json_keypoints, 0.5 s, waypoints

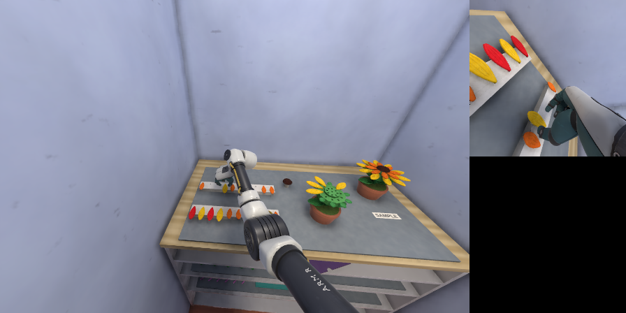R 692 -70 67, 30 -8 -95, 25 97 0, 19, tips 15 23 125, 15 71 126, 6 43 74, -10 40 66, -22 39 59. Base. Head -10 31. Camera 101 -18 626, 82 -15 -55, -17 -99 1
{"arm": {"points": [656.6, -60.4, 181.5, 687.3, -88.8, 67.4, 697.1, -51.4, 67.3], "thumb": [15.1, 23.3, 124.7], "index": [15.4, 70.5, 125.7], "middle": [6.2, 43.4, 73.9], "ring": [-9.8, 39.8, 65.7], "little": [-21.5, 39.1, 59.2]}, "base": [0.0, 0.0, 0.000], "head": [-0.172, 0.540]}

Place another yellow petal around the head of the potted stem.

{"arm": {"points": [657.1, -59.5, 160.4, 687.4, -88.2, 46.3, 697.7, -51.0, 46.2], "thumb": [15.1, 23.0, 124.6], "index": [15.3, 70.9, 125.6], "middle": [6.1, 43.5, 74.1], "ring": [-9.8, 39.8, 65.8], "little": [-21.3, 39.1, 59.3]}, "head": [-0.171, 0.540]}
